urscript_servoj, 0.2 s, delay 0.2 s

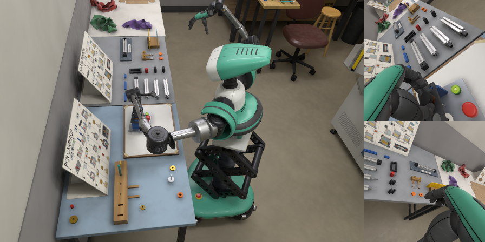R joints 126 93 -71 105 -87 98 -168, 404 -459 329, 0 1 -100, 100 0 0, 96, tips 15 -12 123, 21 106 124, 4 106 125, -13 107 122, -28 104 102. L joints 106 54 -95 102 104 -54 -18, 537 119 98, 0 0 -100, -48 88 0, 18, tips 16 -30 124, 23 -63 125, 7 -63 125, -10 -41 57, -22 -41 52. Torso joints 198. Base. Camera -90 1158 1286, 22 -64 -73, -92 -38 6
servoj([2.2007, 1.6259, -1.2314, 1.8311, -1.5169, 1.7071, -2.9270]) # right
rq_move(0) # right
set_thumb([0.015, -0.012, 0.123]) # right
set_index([0.021, 0.106, 0.124]) # right
set_middle([0.004, 0.106, 0.125]) # right
set_ring([-0.013, 0.107, 0.122]) # right
set_little([-0.028, 0.104, 0.102]) # right
servoj([1.8571, 0.9388, -1.6583, 1.7717, 1.8114, -0.9341, -0.3059]) # left
rq_move(208) # left
set_thumb([0.016, -0.030, 0.124]) # left
set_index([0.023, -0.063, 0.125]) # left
set_middle([0.007, -0.063, 0.125]) # left
set_ring([-0.010, -0.041, 0.057]) # left
set_little([-0.022, -0.041, 0.052]) # left
set_torso([0.198])
set_base([0.000, 0.000, 0.0000])

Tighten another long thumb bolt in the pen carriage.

servoj([2.2016, 1.6248, -1.2303, 1.8303, -1.5170, 1.7088, -2.9269]) # right
servoj([1.7185, 0.6776, -1.4700, 1.3156, 2.1422, -1.4627, -1.3103]) # left
rq_move(247) # left
set_thumb([0.014, -0.043, 0.120]) # left
set_index([0.022, -0.056, 0.123]) # left
set_middle([0.006, -0.055, 0.122]) # left
set_ring([-0.010, -0.043, 0.056]) # left
set_little([-0.021, -0.041, 0.051]) # left
set_base([0.000, 0.000, 0.0005])
